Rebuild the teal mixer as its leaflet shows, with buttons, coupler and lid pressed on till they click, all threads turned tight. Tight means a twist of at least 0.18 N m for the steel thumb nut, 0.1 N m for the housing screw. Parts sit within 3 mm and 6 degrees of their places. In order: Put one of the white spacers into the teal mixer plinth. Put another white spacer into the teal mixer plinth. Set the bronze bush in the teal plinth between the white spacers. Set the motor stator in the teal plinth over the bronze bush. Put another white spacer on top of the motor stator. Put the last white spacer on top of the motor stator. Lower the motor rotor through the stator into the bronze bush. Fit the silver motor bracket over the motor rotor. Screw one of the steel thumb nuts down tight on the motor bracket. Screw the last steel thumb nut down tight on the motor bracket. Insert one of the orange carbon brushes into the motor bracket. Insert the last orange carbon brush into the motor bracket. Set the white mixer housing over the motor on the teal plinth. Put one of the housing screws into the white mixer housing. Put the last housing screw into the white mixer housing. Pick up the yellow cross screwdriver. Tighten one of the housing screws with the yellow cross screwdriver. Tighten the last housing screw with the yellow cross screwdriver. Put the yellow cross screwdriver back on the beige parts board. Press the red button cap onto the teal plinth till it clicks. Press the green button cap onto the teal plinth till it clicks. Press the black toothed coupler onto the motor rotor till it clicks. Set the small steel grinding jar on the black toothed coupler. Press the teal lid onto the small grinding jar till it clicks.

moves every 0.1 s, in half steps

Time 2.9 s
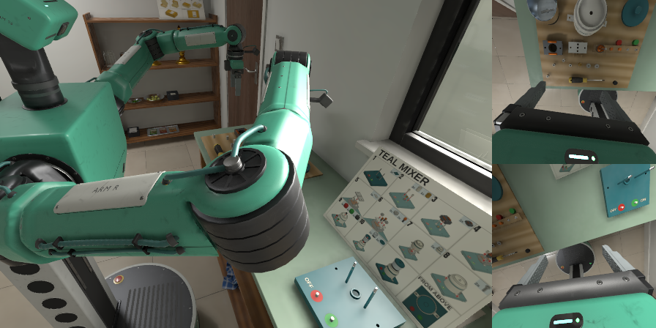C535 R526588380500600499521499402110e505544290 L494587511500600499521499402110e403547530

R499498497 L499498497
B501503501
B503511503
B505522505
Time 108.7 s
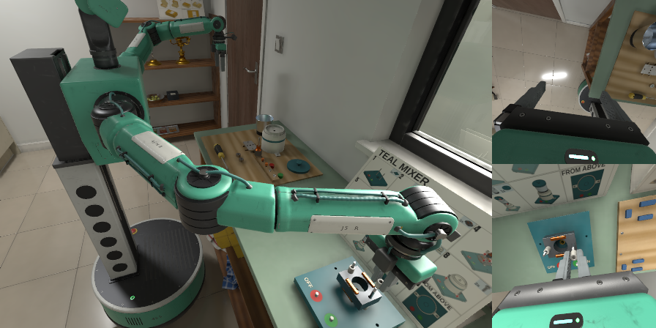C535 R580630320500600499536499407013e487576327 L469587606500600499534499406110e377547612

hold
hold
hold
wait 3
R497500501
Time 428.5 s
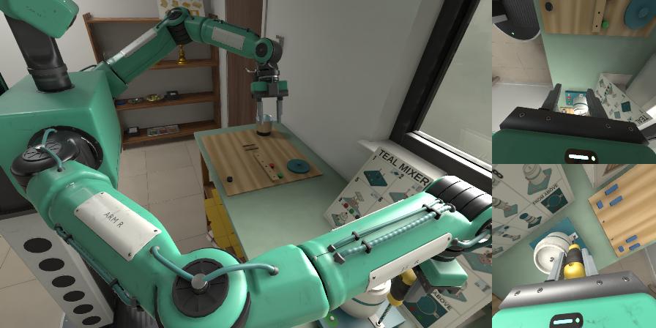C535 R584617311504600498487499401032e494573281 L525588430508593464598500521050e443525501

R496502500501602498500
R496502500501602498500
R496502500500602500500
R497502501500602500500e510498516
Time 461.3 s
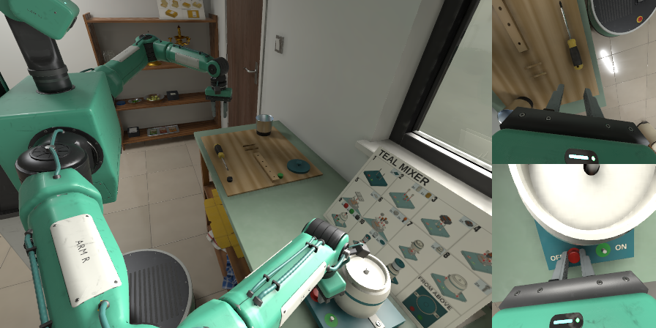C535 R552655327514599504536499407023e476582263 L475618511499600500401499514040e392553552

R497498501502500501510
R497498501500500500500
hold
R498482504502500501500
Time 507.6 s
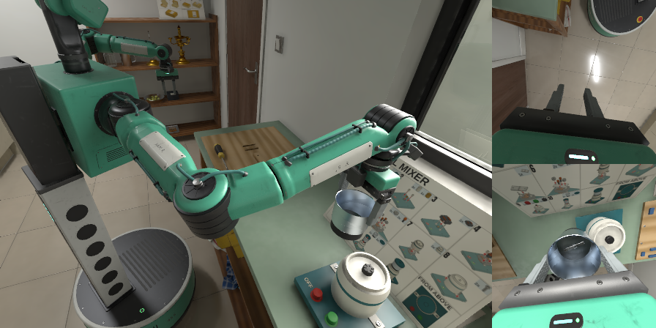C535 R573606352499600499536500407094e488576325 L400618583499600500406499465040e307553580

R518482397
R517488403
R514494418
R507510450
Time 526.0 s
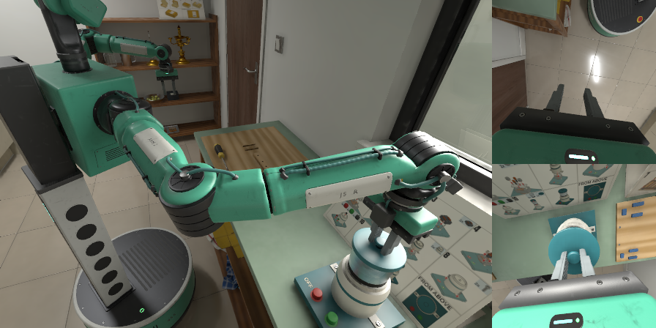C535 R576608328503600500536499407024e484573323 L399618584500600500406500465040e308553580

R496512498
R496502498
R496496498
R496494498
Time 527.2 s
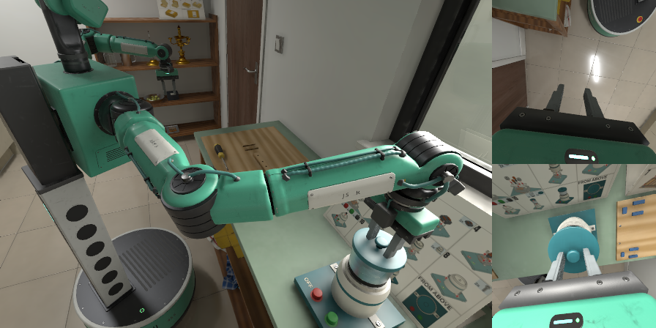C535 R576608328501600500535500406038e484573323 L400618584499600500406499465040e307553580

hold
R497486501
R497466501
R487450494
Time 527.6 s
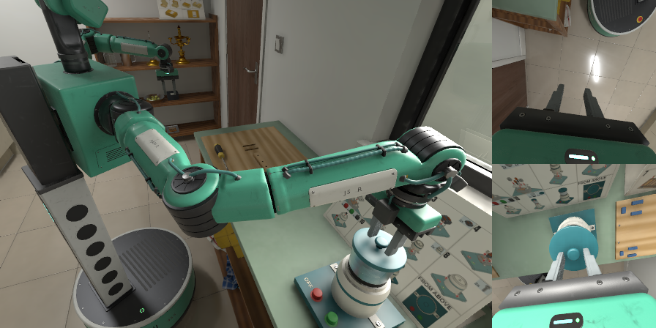C535 R576604328501600500535500406038e485572323 L400618583499600500406499465040e307553580

R468444480e485486490
R448450461e461466474
R435462446e439448465
R429470454e426440465
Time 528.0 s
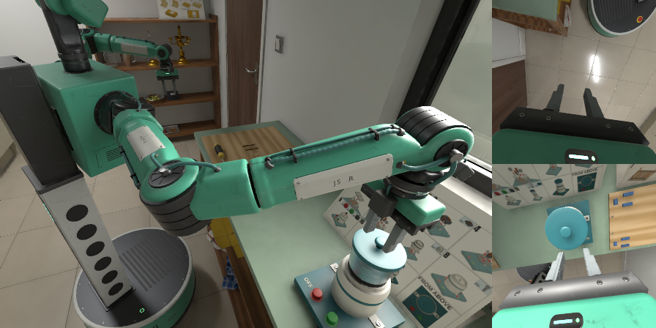C535 R566594320501600500535499406038e476565318 L400618583499600500406499465040e307553580

R430472483e425440472
R442478505e440448481
R458486508e456464489
R473494505
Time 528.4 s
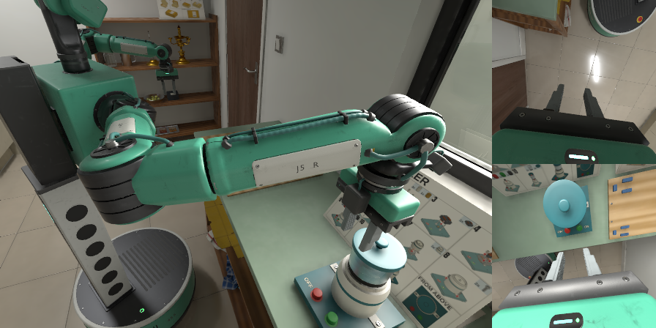C535 R554590319501600500535499406038e463554313 L400618584499600500406499465040e308553580

hold
R496498500
hold
hold
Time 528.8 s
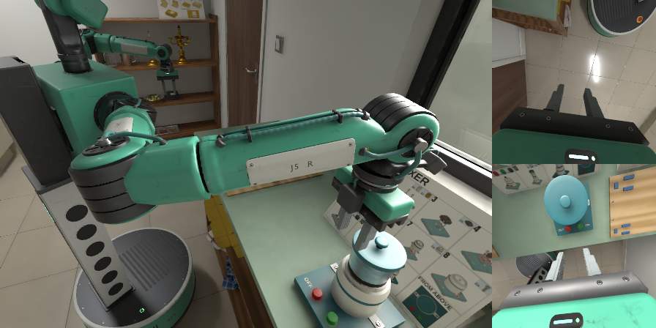C535 R553590319501600500535500406038e461554313 L400618583499600500406499465040e308553580

hold
hold
hold
hold
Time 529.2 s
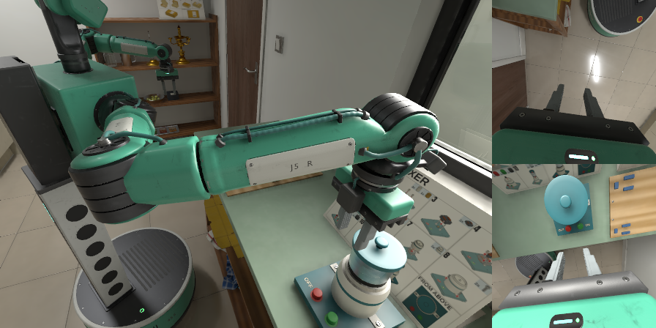C535 R553590319501600500535500406038e461554313 L400618584499600500406499465040e308553580

hold
hold
hold
hold
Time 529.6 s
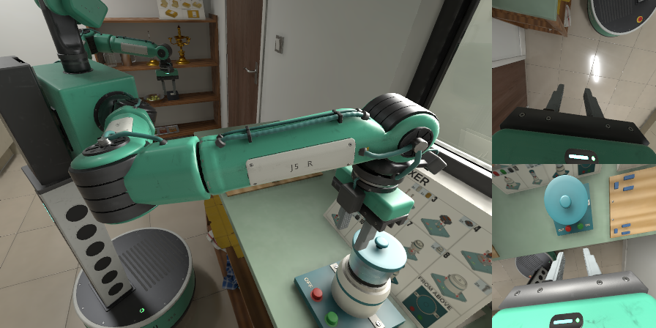C535 R553590319501600500535500406038e461554313 L400618584499600500406499465040e308553580

done
